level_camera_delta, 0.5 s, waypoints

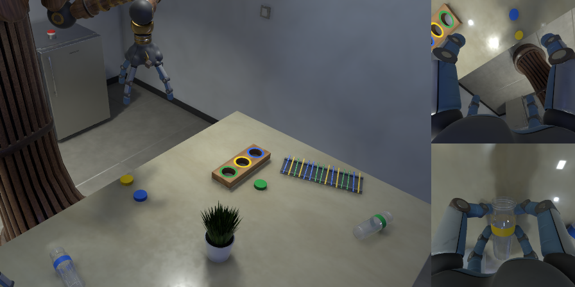R -603 1080 684, 0 100 0, 99 0 12, 65, tips 0 -41 177, 41 3 177, 5 43 177, -44 -5 177. L -220 723 1346, 0 100 0, -47 0 -88, 195, tips 0 110 179, 110 0 179, 0 -110 179, -110 0 179. Base. Camera 1123, 3 58 81, 100 -6 0

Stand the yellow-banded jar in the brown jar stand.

R580436528503524485485t501515494i477487490m492478491r522511491 L499500500500500500500
